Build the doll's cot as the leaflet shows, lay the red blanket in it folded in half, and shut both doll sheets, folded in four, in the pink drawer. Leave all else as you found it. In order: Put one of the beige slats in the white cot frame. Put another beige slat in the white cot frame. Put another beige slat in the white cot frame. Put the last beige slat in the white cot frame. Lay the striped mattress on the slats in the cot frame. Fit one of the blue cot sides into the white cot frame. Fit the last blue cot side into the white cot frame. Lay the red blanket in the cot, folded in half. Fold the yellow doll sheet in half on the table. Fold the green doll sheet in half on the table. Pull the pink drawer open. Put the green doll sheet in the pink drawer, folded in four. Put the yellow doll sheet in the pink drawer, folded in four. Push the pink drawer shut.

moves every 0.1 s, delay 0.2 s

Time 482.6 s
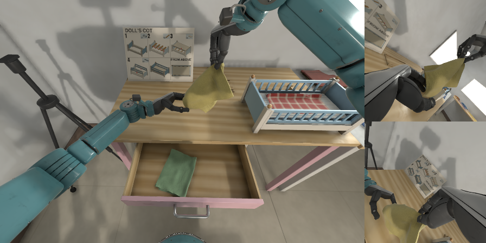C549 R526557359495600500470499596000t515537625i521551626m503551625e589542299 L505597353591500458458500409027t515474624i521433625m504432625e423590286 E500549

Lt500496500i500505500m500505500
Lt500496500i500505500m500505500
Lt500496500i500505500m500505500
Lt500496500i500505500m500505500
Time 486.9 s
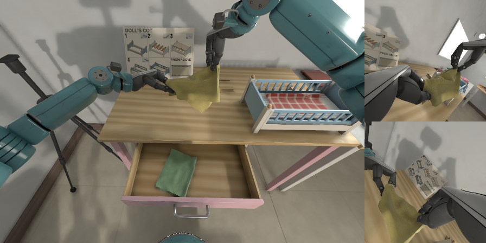C549 R523559361495600500470499596000t515537625i521551626m503551625e587543300 L490579357587536468466500406000t512458624i522454624m503450627e400570289 E500549

R491502501 L491479502502497508500
R491502500 L492479502502497508500
R491502500 L492478502502497508500
R491502501 L493480501502498508500e495475502
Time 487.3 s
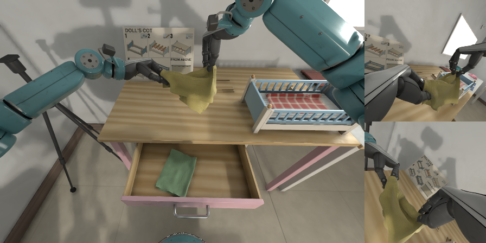C549 R520560361495600499470499595000t515537625i521551626m503551625e585543301 L486571359584547472469499405000t512458624i522454624m503450627e396561290 E500549

R491502501 L493479502502498508500
R491501501 L492479502502497508500
R492502500 L492479502502497508500
R491502500 L493479502502497509500
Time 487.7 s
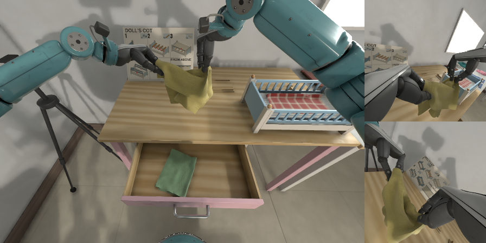C549 R516561361495600499470499595000t515537625i521551626m503551625e582543302 L483564359579556477473498404000t512458624i522454624m503450627e394551291 E500549

R491502501 L493478501502497509500
R491502501 L493479501502498508500
R491502501 L493479502502498508500
R491502501 L493479502502497508500
